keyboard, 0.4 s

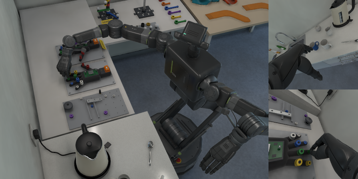R -373 1341 1157, -3 100 -6, -26 -7 -96, 0, tips 14 41 124, 17 50 125, 6 44 68, -10 40 60, -21 40 55. L 359 1051 480, 0 100 0, 83 0 55, 96, tips 15 12 123, 21 -106 124, 4 -106 125, -13 -107 122, -28 -104 102. Base. Camera 2250, 3 78 62, 100 -4 0

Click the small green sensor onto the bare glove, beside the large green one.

R> f6 s1 thumb 0 5 -1 index 1 -6 -3 middle 0 1 -2 ring -1 1 -2 little 0 1 -2
